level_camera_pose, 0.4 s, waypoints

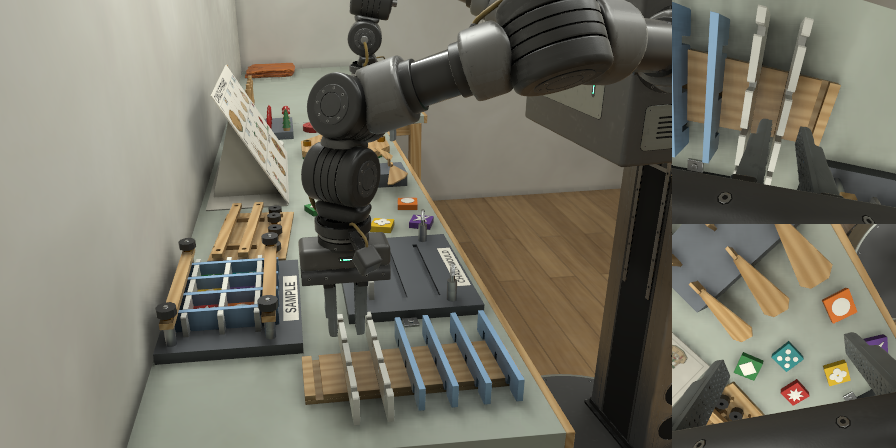R 54 380 1416, 0 100 0, 94 0 -35, 110. L -4 455 739, 0 100 0, -100 0 -9, 24. Base. Camera 1304, -1 39 92, 100 4 0
R513595604500600500594500465110 L499614435500600500400500491024 B500500500

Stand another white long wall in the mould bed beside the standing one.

L499626435
